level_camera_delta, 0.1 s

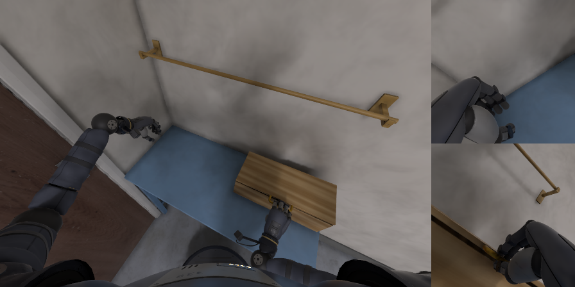R 253 689 218, 44 53 72, 25 -84 47, 0, tips 15 39 124, 21 51 124, 5 51 125, -12 55 122, -27 46 108. L -273 558 479, 14 99 8, -45 14 -88, 24, tips 15 -27 124, 21 -66 125, 4 -66 126, -13 -66 122, -28 -69 109. Base. Head 0 52. Camera 836, 0 79 61, 100 0 0

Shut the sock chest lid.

R499503500501498502501t502526488i498490496m500490494r501495498l498506502 L500500500500500500501t500501501i500500500m500500500r500500500l500500500 B500500500
